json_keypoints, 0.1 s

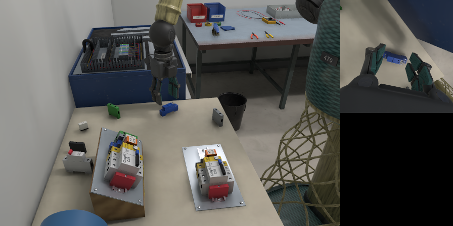R 635 -256 66, -1 0 -100, -94 -33 1, 64. Base. Camera 858 577 553, -23 -80 -55, -96 29 -2
{"arm": {"points": [635.7, -256.6, 186.5, 674.3, -242.2, 66.3, 595.4, -269.9, 66.7]}, "base": [0.0, 0.0, 0.000]}

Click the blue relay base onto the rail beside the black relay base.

{"arm": {"points": [634.9, -257.8, 182.2, 673.5, -243.6, 61.9, 594.5, -271.2, 62.4]}, "base": [0.2, 0.0, 0.000]}
